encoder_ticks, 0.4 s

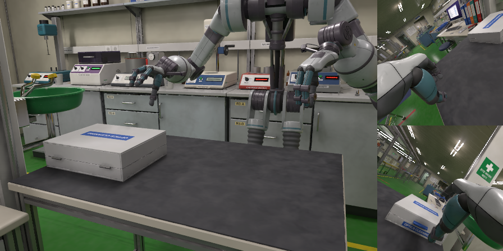R joints -28 38 24 133 11 -22 33, 485 -441 206, 67 -1 -74, 74 -1 67, 119, tips 21 -14 152, 30 129 154, 5 130 154. L joints 14 33 -11 138 26 -81 18, 521 180 205, 17 -5 -98, -94 30 -18, 45, tips 21 -26 153, 30 -91 155, 6 -91 155. Torso joints 552. Base. Camera 1531 240 377, -88 -41 -25, -41 91 -3
1725,2481,2316,3561,2173,1799,2429,119,21,-14,152,30,129,154,5,130,154,2212,2422,1918,3617,2346,1121,2252,45,21,-26,153,30,-91,155,6,-91,155,552,0,0,2048

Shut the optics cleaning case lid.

done
